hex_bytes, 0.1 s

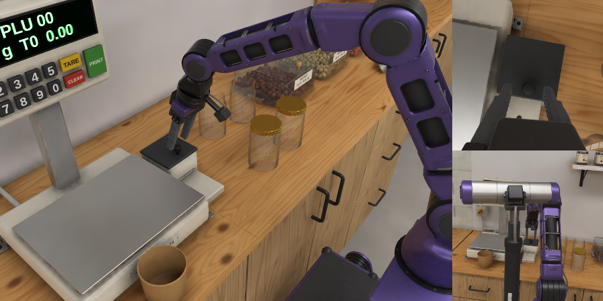R -113 590 803, -28 94 20, 57 0 82, 42. Camera 1605, 0 61 79, 100 0 0

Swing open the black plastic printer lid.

801809860800800800799
